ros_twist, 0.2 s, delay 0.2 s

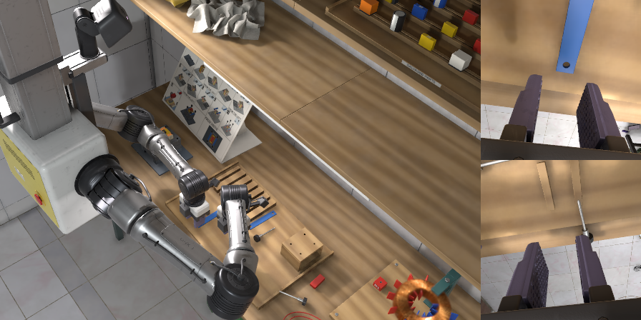R 323 -365 148, 0 0 -100, -6 -100 0, 30. L 313 -195 57, 0 0 -100, -6 -100 0, 36. Base. Camera -344 -1048 1544, 47 47 -74, 73 -68 3

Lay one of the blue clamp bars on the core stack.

right_twist: {linear: {x: 0.000, y: 0.000, z: 0.000}, angular: {x: 0.00, y: 0.00, z: 0.00}}
right_gripper: {position: 0.030}
left_twist: {linear: {x: 0.003, y: -0.011, z: -0.072}, angular: {x: 0.00, y: 0.00, z: 0.00}}
left_gripper: {position: 0.036}
cmd_vel: {linear: {x: 0.000, y: 0.000}, angular: {z: 0.00}}
